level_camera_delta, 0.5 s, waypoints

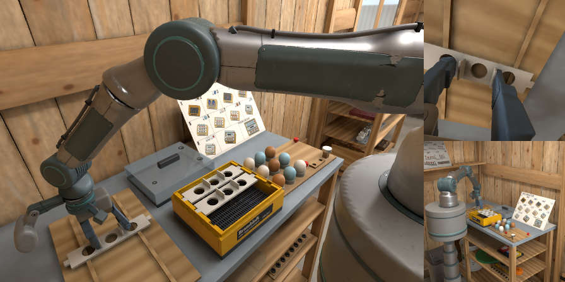R -331 546 447, 0 100 0, -78 0 -63, 70. Base. Camera 1420, -2 49 87, 100 5 0

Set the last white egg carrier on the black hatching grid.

R500500500500500500487 B500500500
